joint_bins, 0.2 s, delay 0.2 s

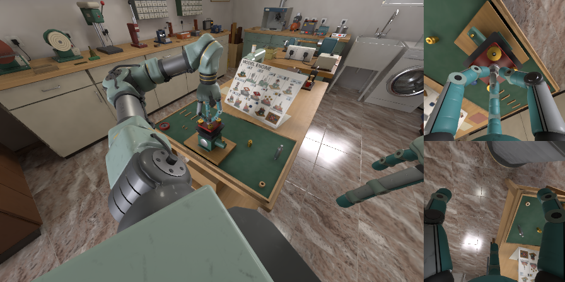R joints 112 14 -77 103 -110 127 139, 383 -3 292, 0 0 -100, 0 100 0, 142, tips 0 -82 147, 71 41 147, -71 41 147. L joints 46 93 -27 115 -131 135 163, 314 500 186, 0 0 -100, -99 -14 0, 19, tips 0 17 146, 15 -9 147, -15 -9 147. Torso joints 276. Base. Head 59 45. Camera 67 72 534, 37 61 -70, 85 -52 0

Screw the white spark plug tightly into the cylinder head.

128 128 128 128 128 128 128 255 128 128 128 128 128 128 128 128 128 128 127 129 128 127 130 127 0 128 125 128 126 129 128 129 129 128 128 128 128 128 128 128
